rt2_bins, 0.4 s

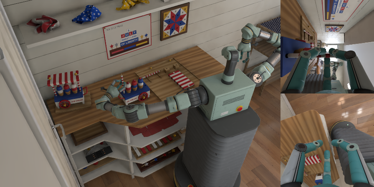R 305 -334 278, 0 0 -100, -79 62 0, 28, tips 0 -22 147, 19 11 147, -19 11 146. L 489 529 202, 61 -79 3, 39 33 86, 13, tips 0 13 145, 11 -5 145, -15 -9 146. Base. Camera -891 834 1395, 70 -22 -68, -34 -94 -4

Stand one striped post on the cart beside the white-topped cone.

0 128 128 128 128 128 128 203 128 128 128 128 128 128 128 128 128 127 128 124 128 128 128 255 128 128 128 128 128 128 128 128 128 128 128 128
